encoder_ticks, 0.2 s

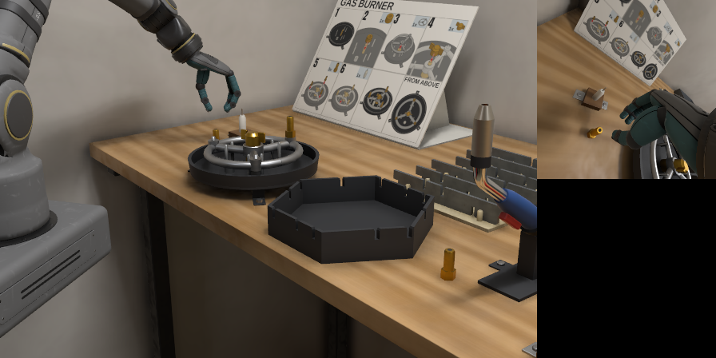R joints -7 37 -12 80 -34 50 80, 594 -100 939, 0 -1 -100, 46 -89 0, 22, tips 13 22 104, 17 57 105, 3 57 105. Torso joints 523. Base. Camera -659 -649 1255, 89 32 -33, 33 -94 -2
1969,2466,1914,2961,1663,2615,2964,22,13,22,104,17,57,105,3,57,105,523,0,0,2048

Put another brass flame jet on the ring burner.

1965,2474,1922,2967,1659,2587,2957,24,13,21,104,17,57,105,3,57,106,523,0,0,2048
